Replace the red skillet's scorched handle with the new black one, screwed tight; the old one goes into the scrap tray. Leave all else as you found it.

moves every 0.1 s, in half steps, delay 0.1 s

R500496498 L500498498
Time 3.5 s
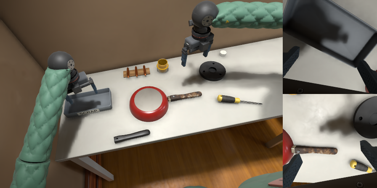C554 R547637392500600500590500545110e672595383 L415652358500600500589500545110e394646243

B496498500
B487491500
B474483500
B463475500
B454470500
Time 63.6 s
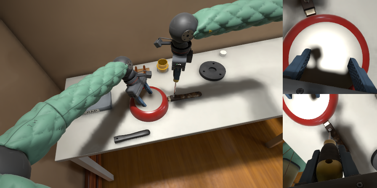C554 R525629365500600500520500598033e652570377 L490667360542589483462500407071e425574257

R582468438e558484496 L516476501502494506500
R598478422 L528466504505488512500
R608486416 L549468508507480517500
R610490415 L565478511508470523487
R599494424 L579490516506462532500e545450561
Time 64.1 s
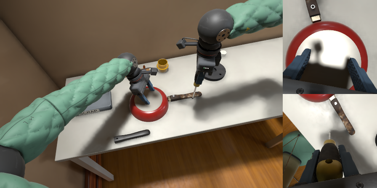C554 R547623347499600501520499598033e673567375 L497662361535593491473501404070e427566259

R583494436498500498500 L586500518505458536476e562438578
R561496453 L586506518503458536500e579440592
R540498469 L577510514500460532488e583452590
R519498483 L563518509500468526500e578470580
L544528505499476518495
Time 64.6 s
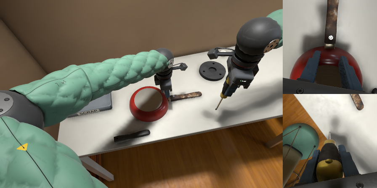C554 R564622335500600500520500598033e683567372 L518663366508600501508500400033e444550278

L524534500499486510500
L508532497
L500526496500498502500
L502516496
L502506498
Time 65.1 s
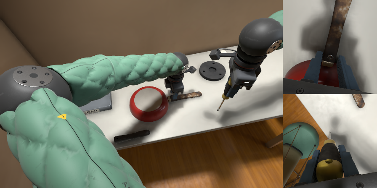C554 R564622335500600500520500598033e683567372 L522671367500600500517500401028e450552284

L502500498
hold
hold
hold
hold
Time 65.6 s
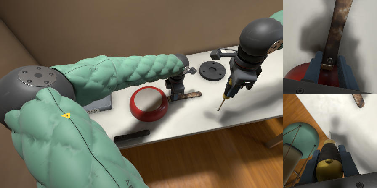C554 R564622335500600500520500598033e683567372 L523672367500600500517500401028e450553284

R498496496 L498498496
R496496494 L496498494
hold
R496498494
hold
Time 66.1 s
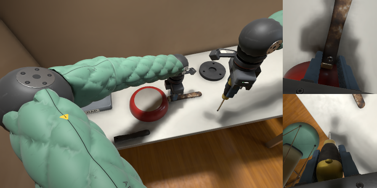C554 R563622334500600500520500598033e683567373 L522672366500600500517500401028e449553284

hold
R500496498 L500496498500500500472
hold
hold
hold
